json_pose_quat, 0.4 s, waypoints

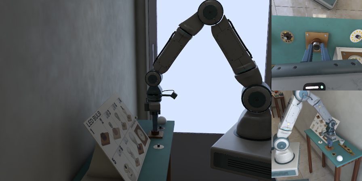R 457 130 804, -1 0 -100, -52 86 0, 22. Camera -215 1297 1276, 54 -81 -22, -84 -55 -3
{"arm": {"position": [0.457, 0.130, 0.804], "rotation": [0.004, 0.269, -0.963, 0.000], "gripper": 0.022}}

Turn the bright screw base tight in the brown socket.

{"arm": {"rotation": [0.005, -0.099, -0.995, 0.002], "gripper": 0.012}}
